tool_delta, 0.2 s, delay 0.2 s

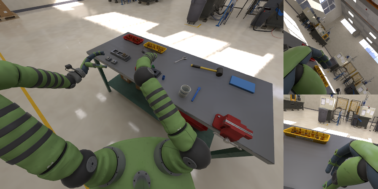R 99 611 880, -12 90 41, 68 -22 69, 41, tips 15 13 146, 23 69 144, 6 69 143. L -252 371 555, 94 -2 33, 33 10 -94, 118, tips 15 27 141, 23 -110 144, 6 -110 144. Camera 702, 0 81 59, 100 0 0

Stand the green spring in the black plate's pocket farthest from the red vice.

R474502503495508541499t500500500i500500500m500500500 L500500500500500500500
